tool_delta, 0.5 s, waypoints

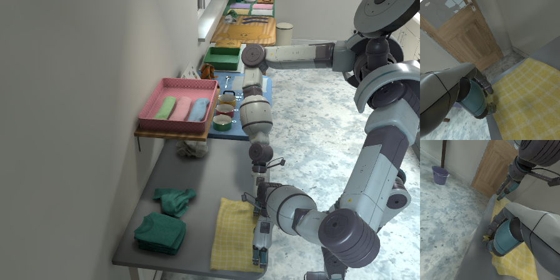R 208 1132 1140, -2 100 -2, -18 -2 -98, 11, tips 22 44 152, 29 75 153, 6 75 154. L 173 1127 883, 0 100 -2, 18 2 98, 25, tips 21 -35 153, 29 -81 154, 6 -81 154. Base. Camera 1892, -1 56 83, 100 1 0

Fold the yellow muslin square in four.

R500507502500501500489t500508499i500495499m500497499 L500493499497500493525t500513500i500488500m500487500 B500500500
